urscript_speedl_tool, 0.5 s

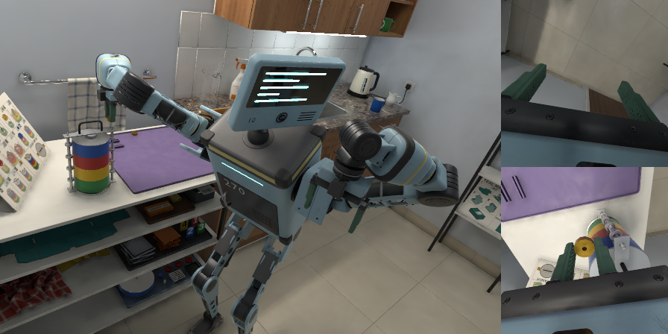R -436 653 1314, 0 100 0, 67 0 -74, 29. L 296 496 683, 0 100 0, 82 0 -58, 110. Base. Camera 921, 10 50 86, 98 -20 0

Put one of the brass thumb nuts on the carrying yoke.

speedl(in_tool([-0.038, 0.106, -0.041, 0.01, -0.01, -0.50]), a=5) # right
rq_move(255) # right
speedl(in_tool([0.000, 0.000, 0.000, 0.00, 0.00, 0.00]), a=5) # left
rq_move(0) # left
set_base([0.000, 0.000, 0.000])
